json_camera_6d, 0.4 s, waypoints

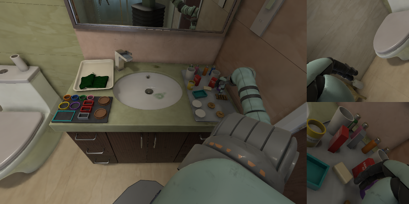R 386 -75 800, -7 66 74, 5 -74 67, 52, tips 13 7 105, 18 71 106, 4 72 105. L -517 335 278, -7 66 75, 97 23 -11, 81, tips 13 10 103, 18 -89 104, 3 -90 105. Base. Head -46 45. Camera 601, 7 -66 -75
{"right": {"position": [0.386, -0.075, 0.800], "rotation": [-0.996, -0.083, -0.024, 0.046, -0.743, 0.667], "gripper": 0.052, "thumb": [0.013, 0.007, 0.105], "index": [0.018, 0.071, 0.106], "middle": [0.004, 0.072, 0.105]}, "left": {"position": [-0.517, 0.335, 0.278], "rotation": [0.243, -0.716, 0.655, 0.968, 0.226, -0.112], "gripper": 0.081, "thumb": [0.013, 0.010, 0.103], "index": [0.018, -0.089, 0.104], "middle": [0.003, -0.090, 0.105]}, "base": [0.000, 0.000, 0.000], "head": [-0.806, 0.784]}

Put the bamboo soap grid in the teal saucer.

{"right": {"position": [0.437, -0.059, 0.828], "rotation": [-0.993, -0.116, 0.015, 0.096, -0.741, 0.665], "gripper": 0.052, "thumb": [0.013, 0.007, 0.105], "index": [0.018, 0.071, 0.105], "middle": [0.004, 0.071, 0.105]}, "left": {"position": [-0.517, 0.334, 0.278], "rotation": [0.242, -0.716, 0.655, 0.968, 0.225, -0.112], "gripper": 0.081, "thumb": [0.013, 0.010, 0.103], "index": [0.018, -0.089, 0.104], "middle": [0.003, -0.090, 0.105]}, "base": [0.000, 0.000, 0.000], "head": [-0.806, 0.784]}
